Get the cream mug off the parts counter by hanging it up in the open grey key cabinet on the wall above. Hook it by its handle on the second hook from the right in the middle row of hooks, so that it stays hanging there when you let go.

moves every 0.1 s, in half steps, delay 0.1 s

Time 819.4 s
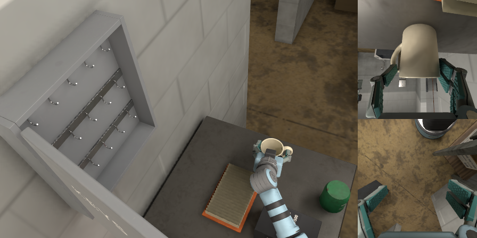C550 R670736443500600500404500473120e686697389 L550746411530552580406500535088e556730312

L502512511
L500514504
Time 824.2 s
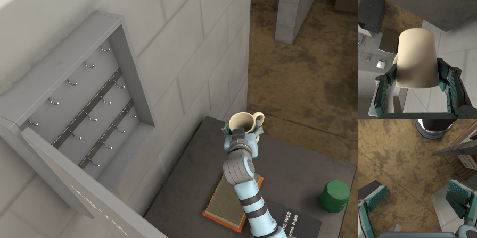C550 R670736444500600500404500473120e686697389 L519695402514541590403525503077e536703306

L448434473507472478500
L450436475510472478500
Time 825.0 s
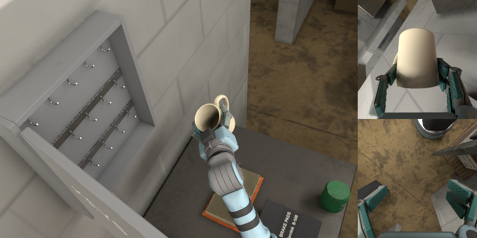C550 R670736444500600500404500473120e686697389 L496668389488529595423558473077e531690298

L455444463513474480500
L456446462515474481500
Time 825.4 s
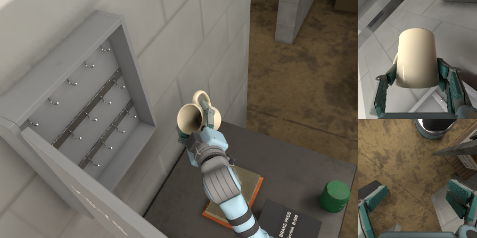C550 R670736444500600500404500473120e686697389 L486656381473522594440572466077e531686296

L456452457516474482500
L458454458518474483500
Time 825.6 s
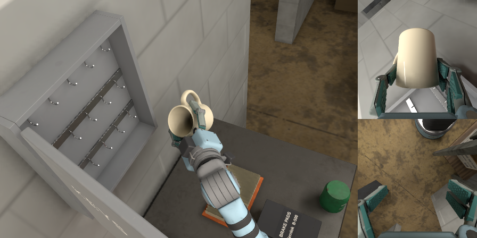C550 R670736444500600500404500473120e686697389 L481651376466519592449578465077e530684295

L459456457518474483500
L460458455516476482500
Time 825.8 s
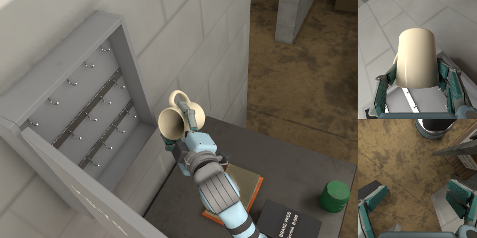C550 R670736444500600500404500473120e686697389 L476646371459516590458584466077e530682295

L460462455519476481500
L463464457518476483500
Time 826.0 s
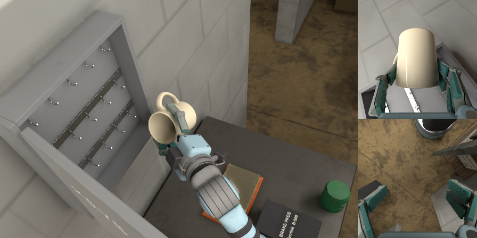C550 R670736444500600500404500473120e686697389 L471642366452514587468589468077e530680295

L468468460516478486500
L474474466515480488500
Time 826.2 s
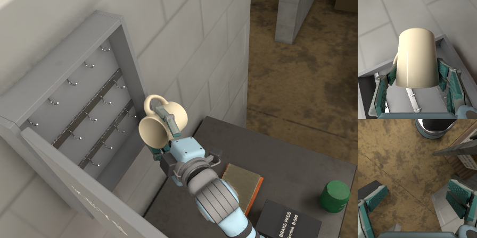C550 R670736444500600500404500473120e686697389 L467638361446512583476593471077e530679295

R503500499 L483482479510486492500
L492490490
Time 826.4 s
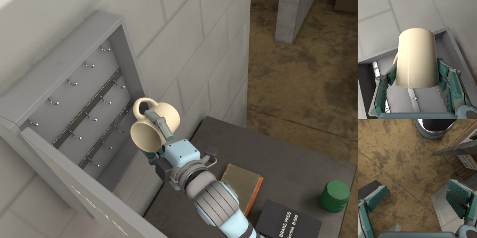C550 R670736443500600500404500473120e686697389 L464636358441510580482595475077e530678296

L498496499503498499500
L502496501502498501500
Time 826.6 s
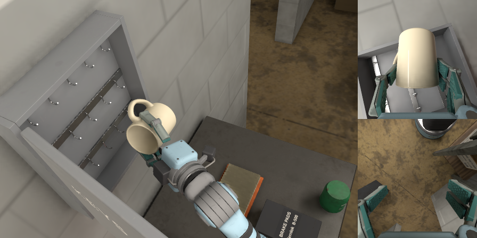C550 R670736443500600500404500473120e686697389 L463635357440510579483595475077e530678296

hold
hold
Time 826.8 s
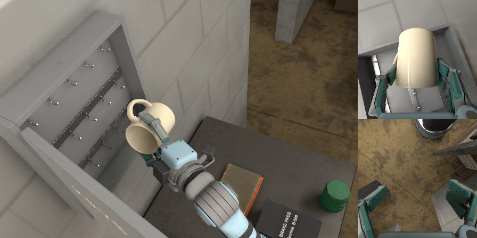C550 R670736444500600500404500473120e686697389 L463635357439510579483595475077e530678296

hold
hold
L496498502503500499500
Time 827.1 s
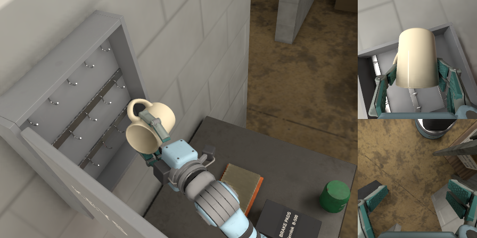C550 R670736443500600500404500473120e686697389 L463635357439510579483595475077e530678296

L487498506504500498500
L472498513505498496500
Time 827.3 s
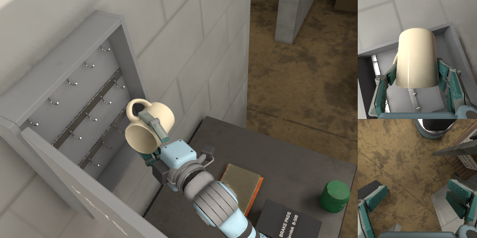C550 R670736443500600500404500473120e686697389 L462635358440509579484596476077e530678298

L461498523508496495500
L459498526508496495500
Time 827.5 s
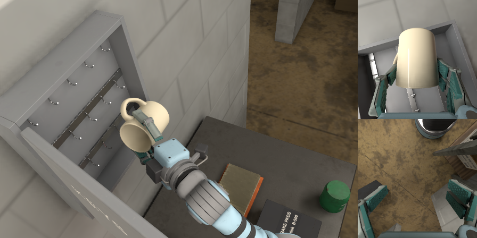C550 R670736443500600500404500473120e686697389 L457636360440509579486597479077e531675303

L463498521505496496500
L469498515504496498500
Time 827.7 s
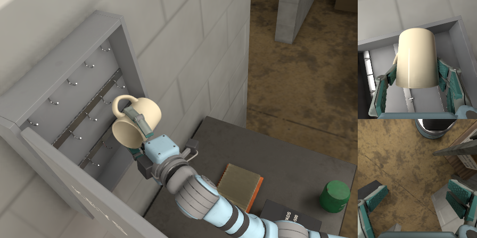C550 R670736444500600500404500473120e686697389 L453636363439508579488597480077e532671308

L478498512
L485500509
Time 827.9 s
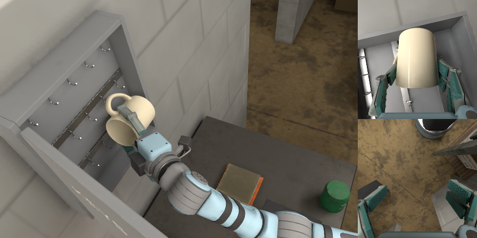C550 R670736444500600500404500473120e686697389 L450636365439508579488597481077e533667310

L488504507
L493508503500500500500
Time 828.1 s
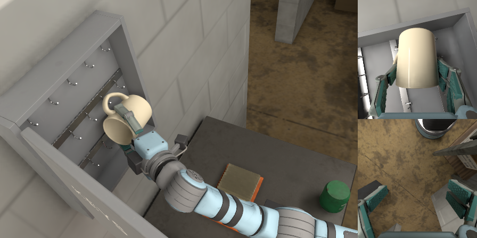C550 R670736443500600500404500473120e686697389 L449637365439508578488597481077e534665310

L499510502
L502508501
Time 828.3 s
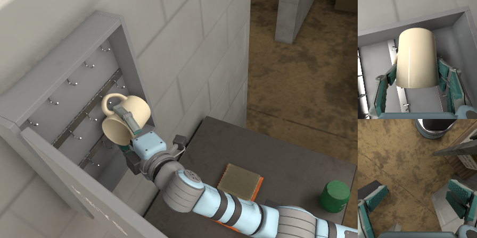C550 R670736444500600500404500473120e686697389 L448638366439508579488597481077e534665310

L503504499
hold
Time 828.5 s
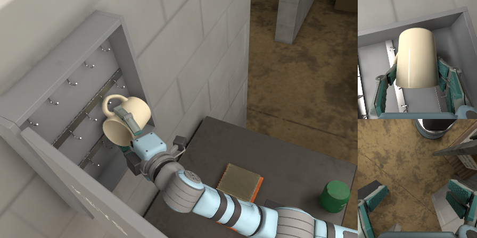C550 R670736444500600500404500473120e686697389 L448639366439508579488597481077e533666310

hold
hold
hold
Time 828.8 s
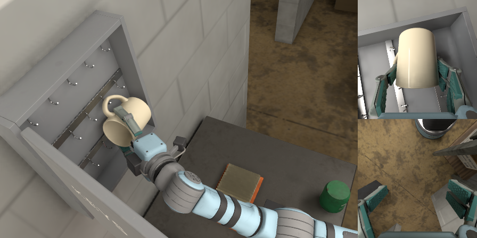C550 R670736444500600500404500473120e686697389 L448639366439508579488597481077e533666310

L501500498500500500510
hold
L503498499
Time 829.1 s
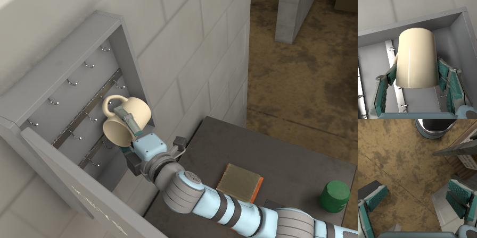C550 R670736444500600500404500473120e686697389 L448639366439508579488597480084e533666310

hold
L502498501500500500509
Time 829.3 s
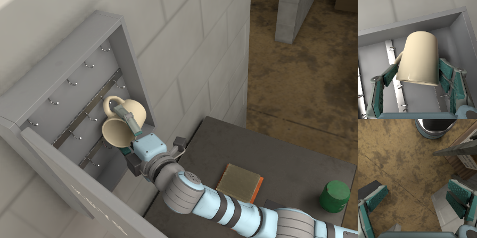C550 R670736443500600500404500473120e686697389 L448639365439508579488597480088e533666310

L503498499
L504500498500500500512
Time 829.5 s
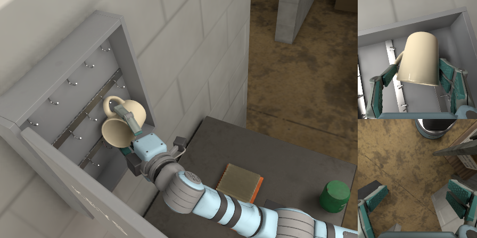C550 R670736443500600500404500473120e686697389 L448639366439508579488597481097e533666310

L507500497
L512500493500500500513
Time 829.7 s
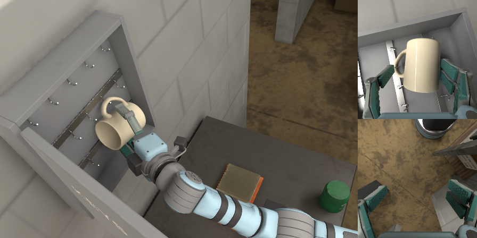C550 R670736443500600500404500473120e686697389 L449639365439508578488597480107e533668310

L518500490
L526500486500496500506
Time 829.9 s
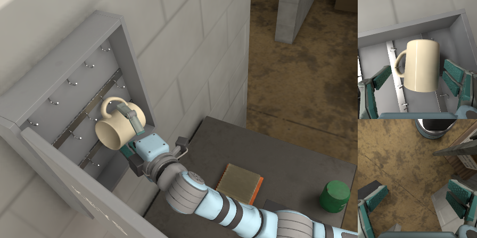C550 R670736443500600500404500473120e686697389 L450639364438508578488597480117e532671308

L537502479500488500500
L545502479500482500500
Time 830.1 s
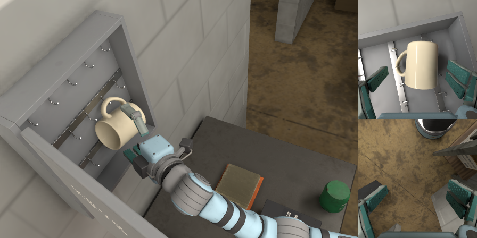C550 R670736444500600500404500473120e686697389 L453639363436509576489597480120e531678304

L542500482500478500500
L534500484500476500500
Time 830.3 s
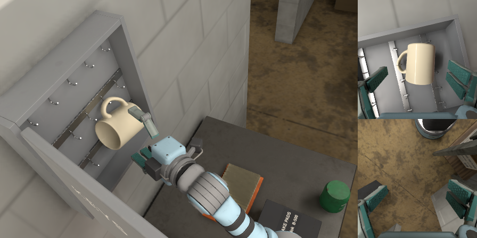C550 R670736443500600500404500473120e686697389 L458639360429508570491597479120e530682298

L530502486500476500500
L529502488500476500500
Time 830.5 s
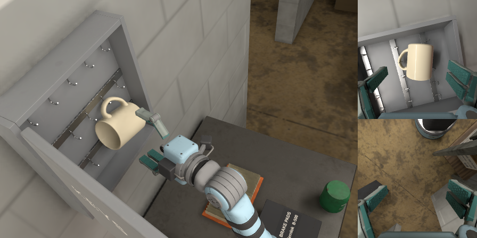C550 R670736443500600500404500473120e686697389 L462639358422508563493597479120e530684296

L525500487500476500500
L520500487498476499500
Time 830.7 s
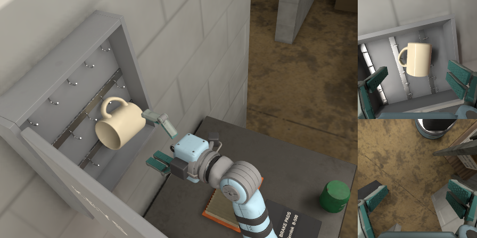C550 R670736443500600500404500473120e686697389 L465639357417508555494597478120e531685297

L519500489498476499500
L518500490500478500500
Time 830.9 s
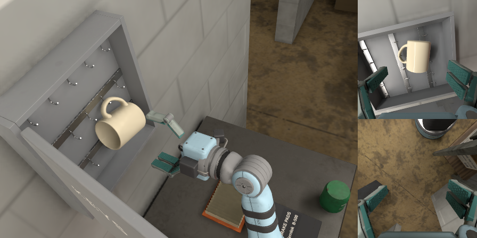C550 R670736443500600500404500473120e686697389 L467640356412508548497597477120e531686301

L515500491500482500500
L510500492500488500500
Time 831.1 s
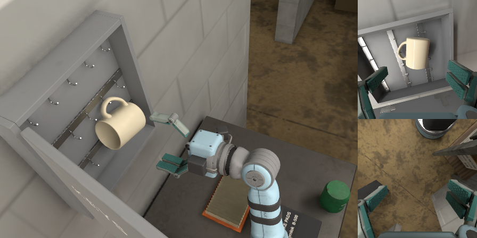C550 R670736444500600500404500473120e686697389 L469640355409508541498597477120e532687304

hold
hold
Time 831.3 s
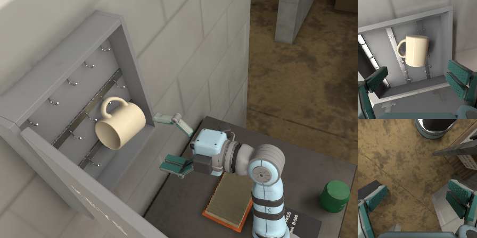C550 R670736444500600500404500473120e686697389 L470640354408508538499597477120e532688305

hold
hold
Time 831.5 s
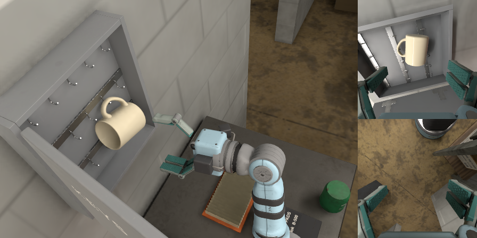C550 R670736443500600500404500473120e686697389 L470640354408508537499597477120e532688305

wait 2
L502498501
hold
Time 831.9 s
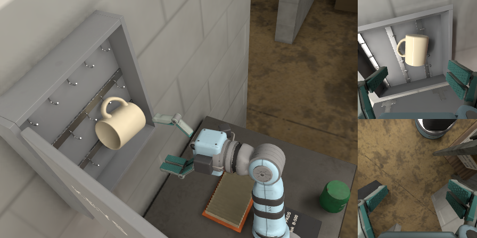C550 R670736443500600500404500473120e686697389 L470640354408508537499597477120e532688305

hold
hold
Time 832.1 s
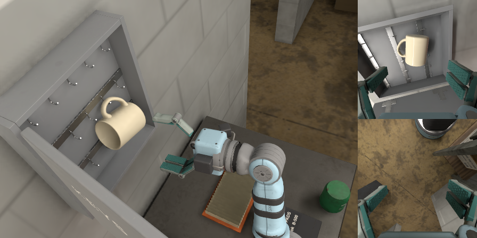C550 R670736443500600500404500473120e686697389 L470640354408508537499597477120e532688305

hold
hold
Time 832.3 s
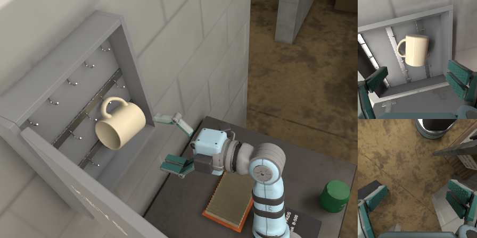C550 R670736443500600500404500473120e686697389 L470640354408508537499597477120e532688305

hold
hold
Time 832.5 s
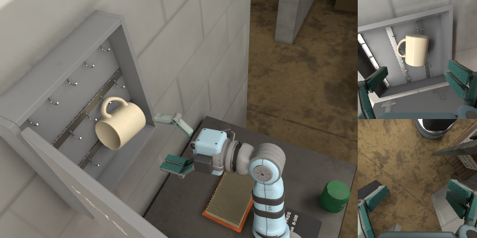C550 R670736443500600500404500473120e686697389 L470640354408508537499597477120e532688305

hold
hold
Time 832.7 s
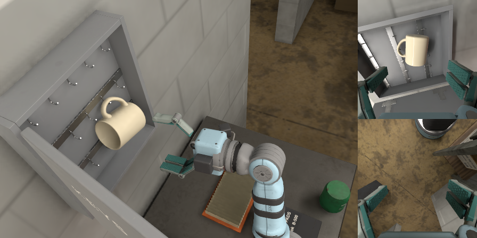C550 R670736443500600500404500473120e686697389 L470640354408508537499597477120e532688305

done
